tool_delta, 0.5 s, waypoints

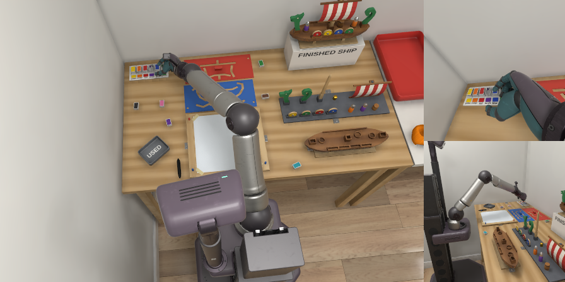R -264 1201 905, -76 64 4, 12 7 99, 23, tips 15 21 124, 16 73 125, 6 44 75, -10 40 66, -21 39 59. Base. Camera 1283, -3 91 42, 100 3 0

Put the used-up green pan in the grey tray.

R481553507511486478500t500500500i500500500m500500500r500500500l500500500 B500500500
